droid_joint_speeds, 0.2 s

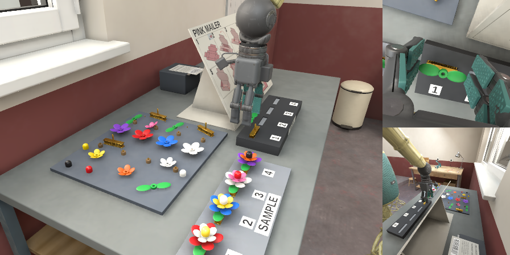R joints 151 22 22 129 -49 -40 71, 559 -167 79, 0 0 -100, -33 -94 0, 69. Torso joints 525. Base. Camera 594 529 404, 13 -87 -48, -99 -16 1

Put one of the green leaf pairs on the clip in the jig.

[0.00, -0.03, 0.00, 0.06, -0.02, 0.06, 0.02, 0.39, 0.000, 0.000, 0.000, 0.00]
